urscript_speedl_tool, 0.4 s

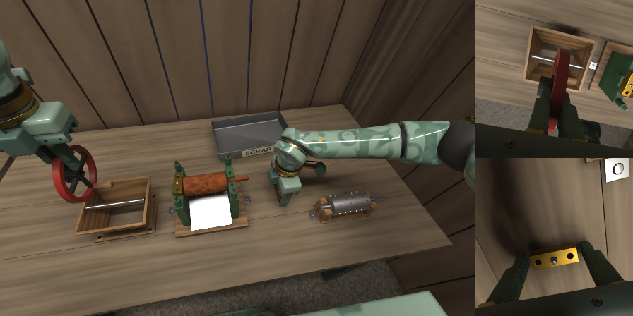R 130 565 320, 0 100 -1, 16 0 -99, 69. L -319 311 237, -1 100 0, 99 1 17, 12. Base. Head -8 51. Camera 578, 0 78 63, 100 0 0

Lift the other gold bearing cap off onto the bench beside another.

speedl(in_tool([-0.002, -0.002, -0.017, 0.00, 0.00, 0.00]), a=5) # right
rq_move(96) # right
speedl(in_tool([0.000, 0.000, 0.000, 0.00, 0.00, 0.00]), a=5) # left
rq_move(255) # left
set_base([0.000, 0.000, 0.000])
set_head([0.00, 0.00])
